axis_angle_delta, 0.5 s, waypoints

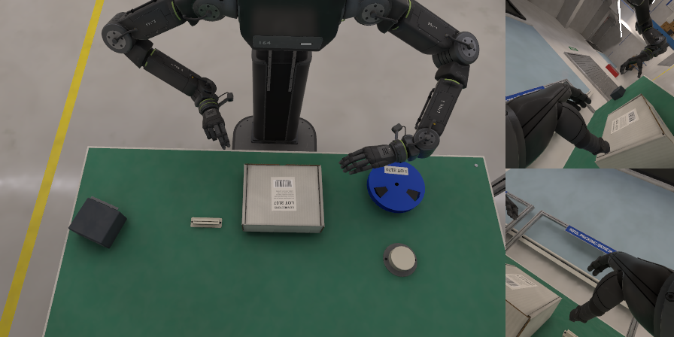R 350 -173 167, 77 36 -53, 54 10 84, 70, tips 12 -2 105, 20 81 105, 5 80 106, -9 34 55, -18 33 50. L 424 197 203, 19 -64 -74, -21 71 -67, 70, tips 12 2 104, 17 -80 106, 4 -80 105, -11 -81 102, -23 -80 90. Base. Camera 891 -55 1194, -41 -3 -91, -4 100 -1

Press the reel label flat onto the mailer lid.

right position: 0.0 0.0 0.0; rotation: 0.55 -0.76 -0.33 0.3; gripper: 7.0; thumb: 0.0 0.0 0.0; index: 0.0 0.0 0.0; middle: 0.0 0.1 0.0; ring: 0.0 0.0 0.0; little: 0.1 0.0 -0.1
left position: 0.0 0.4 0.0; rotation: 0.24 0.58 -0.78 0.6; gripper: 6.9; thumb: 0.0 0.0 0.0; index: 0.0 0.0 0.0; middle: 0.0 0.0 0.0; ring: 0.0 0.0 0.0; little: 0.0 -0.2 -0.1
base: 0.0 0.0 0.0
